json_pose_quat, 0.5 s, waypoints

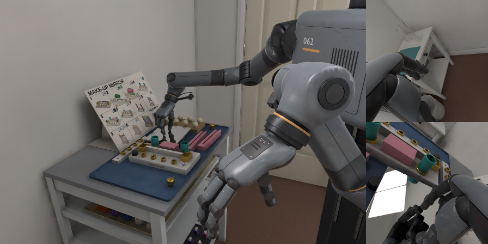R 402 -615 827, 3 1 -100, 82 57 3, 23, tips 11 18 123, 26 72 125, 6 43 75, -13 40 66. L 452 204 1042, 0 0 -100, -100 0 0, 96, tips 17 13 122, 29 -106 123, 6 -107 125, -18 -107 121. Camera 627 522 1346, -24 -89 -38, -96 28 -4
{"right": {"position": [0.402, -0.615, 0.827], "rotation": [0.009, 0.465, 0.885, 0.011], "gripper": 0.023, "thumb": [0.011, 0.018, 0.123], "index": [0.026, 0.072, 0.125], "middle": [0.006, 0.043, 0.075], "ring": [-0.013, 0.040, 0.066]}, "left": {"position": [0.452, 0.204, 1.042], "rotation": [0.000, 0.707, -0.707, 0.000], "gripper": 0.096, "thumb": [0.017, 0.013, 0.122], "index": [0.029, -0.106, 0.123], "middle": [0.006, -0.107, 0.125], "ring": [-0.018, -0.107, 0.121]}}

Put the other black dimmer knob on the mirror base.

{"right": {"position": [0.368, -0.547, 0.833], "rotation": [0.002, 0.451, 0.893, 0.014], "thumb": [0.018, 0.018, 0.124]}, "left": {"position": [0.453, 0.203, 1.042]}}
